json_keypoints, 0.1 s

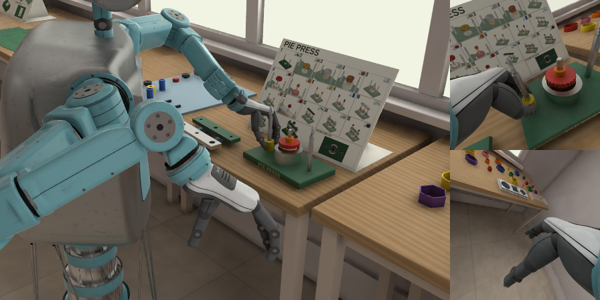R 271 -479 222, 0 0 -100, 96 -29 0, 96, tips 15 -12 123, 21 106 124, 4 106 125. L 498 229 46, 22 -32 -92, -88 -48 -4, 20, tips 15 -28 124, 24 -63 125, 6 -63 125. Base. Camera 153 -1137 710, 14 89 -44, 99 -15 1
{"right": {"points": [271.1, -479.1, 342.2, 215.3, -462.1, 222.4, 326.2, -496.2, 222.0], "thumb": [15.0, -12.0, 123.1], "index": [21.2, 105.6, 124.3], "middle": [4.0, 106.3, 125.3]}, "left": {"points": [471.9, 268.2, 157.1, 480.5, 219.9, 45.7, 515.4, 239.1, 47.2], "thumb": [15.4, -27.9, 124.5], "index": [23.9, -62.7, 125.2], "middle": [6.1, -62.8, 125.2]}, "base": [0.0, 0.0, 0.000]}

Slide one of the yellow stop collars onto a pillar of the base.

{"right": {"points": [270.9, -479.0, 342.3, 215.1, -462.0, 222.5, 326.0, -496.1, 222.2]}, "left": {"points": [471.4, 268.4, 157.4, 485.9, 223.5, 46.3, 508.8, 236.1, 47.2], "thumb": [15.4, -28.9, 124.0], "middle": [6.1, -62.3, 124.7]}, "base": [0.0, 0.2, 0.000]}
